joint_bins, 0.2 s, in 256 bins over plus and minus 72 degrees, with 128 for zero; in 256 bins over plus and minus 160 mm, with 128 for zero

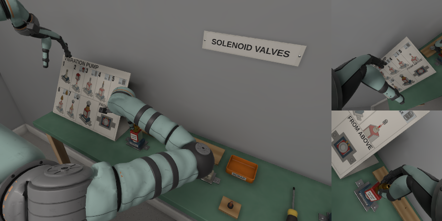R joints 70 45 -55 122 81 -109 103, 467 -56 103, -1 1 -100, 97 26 -1, 14, tips 15 26 104, 20 51 105, 4 55 106. L joints 149 78 -91 128 141 -109 124, 360 155 369, 0 0 -100, -98 -19 0, 81, tips 13 10 103, 18 -89 104, 3 -90 105. Torso joints 233. Base. Camera -1 -476 617, 70 41 -58, 51 -86 1

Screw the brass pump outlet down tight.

145 122 111 122 150 97 194 1 127 128 128 128 128 128 128 128 128 128 128 128 128 128 128 128 255 128 128 128 128 128 128 128 128 128 128 128 128 128
